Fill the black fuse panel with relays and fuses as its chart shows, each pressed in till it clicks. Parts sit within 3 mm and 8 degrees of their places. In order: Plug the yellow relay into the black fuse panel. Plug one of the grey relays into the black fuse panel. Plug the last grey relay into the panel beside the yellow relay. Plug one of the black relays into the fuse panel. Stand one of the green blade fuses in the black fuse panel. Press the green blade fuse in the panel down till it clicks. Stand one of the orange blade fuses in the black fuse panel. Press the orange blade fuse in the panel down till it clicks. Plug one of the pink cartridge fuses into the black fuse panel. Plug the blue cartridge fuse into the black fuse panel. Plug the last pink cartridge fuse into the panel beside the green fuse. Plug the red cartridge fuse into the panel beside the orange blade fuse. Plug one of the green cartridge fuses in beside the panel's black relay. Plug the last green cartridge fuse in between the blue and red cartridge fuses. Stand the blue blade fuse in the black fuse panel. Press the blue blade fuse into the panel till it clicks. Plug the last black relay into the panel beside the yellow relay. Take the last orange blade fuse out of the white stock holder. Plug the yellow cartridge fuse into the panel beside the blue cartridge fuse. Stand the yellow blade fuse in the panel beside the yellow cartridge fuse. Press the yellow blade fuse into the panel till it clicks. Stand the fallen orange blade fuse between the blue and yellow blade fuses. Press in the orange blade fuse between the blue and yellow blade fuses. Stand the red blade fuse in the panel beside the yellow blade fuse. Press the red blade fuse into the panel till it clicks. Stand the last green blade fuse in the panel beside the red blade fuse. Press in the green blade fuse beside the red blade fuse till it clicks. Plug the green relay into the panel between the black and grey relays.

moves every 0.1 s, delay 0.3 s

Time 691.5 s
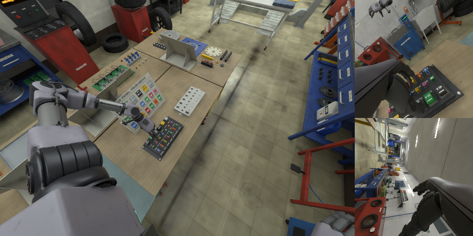C561 R625625211595530497519448584096t515488623i526605624m505606625r484606622l460602603e549624113 L449695324500600500418500558061t515491624i524415625m505415625r489460566l473462559e382587316

done
